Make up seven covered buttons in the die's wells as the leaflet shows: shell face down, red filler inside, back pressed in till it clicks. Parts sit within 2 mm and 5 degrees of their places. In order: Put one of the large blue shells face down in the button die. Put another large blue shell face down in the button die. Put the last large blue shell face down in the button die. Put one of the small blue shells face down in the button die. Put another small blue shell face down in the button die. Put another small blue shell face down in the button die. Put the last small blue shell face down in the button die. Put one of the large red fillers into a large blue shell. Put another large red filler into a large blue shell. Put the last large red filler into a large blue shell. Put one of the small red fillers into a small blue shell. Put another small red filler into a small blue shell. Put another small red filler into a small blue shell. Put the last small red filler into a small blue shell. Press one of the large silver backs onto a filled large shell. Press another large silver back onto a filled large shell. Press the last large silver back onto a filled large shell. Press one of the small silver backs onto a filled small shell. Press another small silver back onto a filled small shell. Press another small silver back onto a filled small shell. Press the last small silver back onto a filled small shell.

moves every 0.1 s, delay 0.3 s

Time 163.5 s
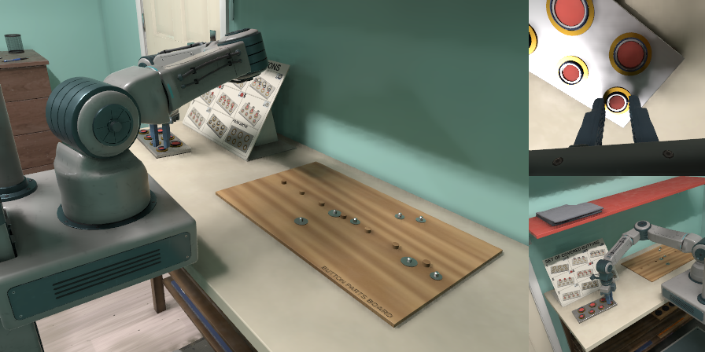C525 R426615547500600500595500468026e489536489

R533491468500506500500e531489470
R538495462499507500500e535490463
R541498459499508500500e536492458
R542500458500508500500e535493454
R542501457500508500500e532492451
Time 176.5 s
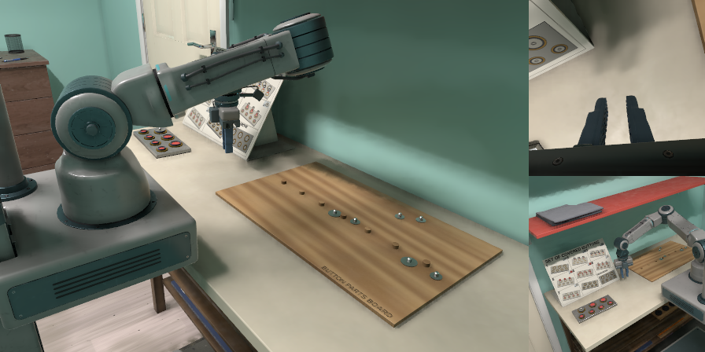C525 R479608521500600500523500403021e517525449

R540500459499518500500e506494451
R540500460499518500500e504495450
R541500460500518500500e500494451
R541500459500518500500e498495452
R540500459500518500500e496497453
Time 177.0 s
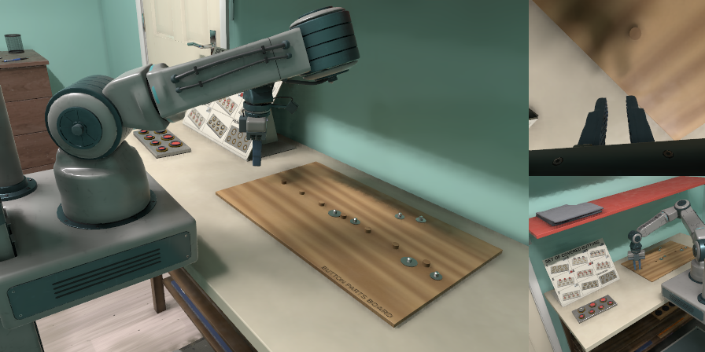C525 R500608500500600500492500400021e523522423

R540501460499518500500e494497457
R541500460499518500500e492497460
R541502460500518500500e491498462
R540505459500518500500e491501463
R537509462500518499500e492503470
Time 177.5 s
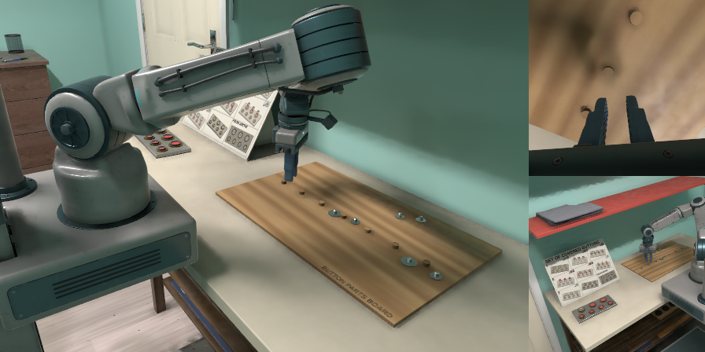C525 R518608480500600500463500407021e521520398

R533511467499517499500e494505476
R526510475500515500500e496506484
R517507483500511500500e498505490
R509504491500506500500
R504502497
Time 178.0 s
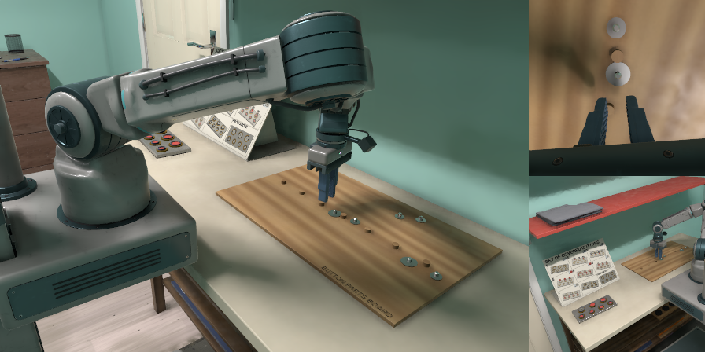C525 R537611460500600500436500423021e517521381

R501501499
hold
hold
R499503500
R499507500
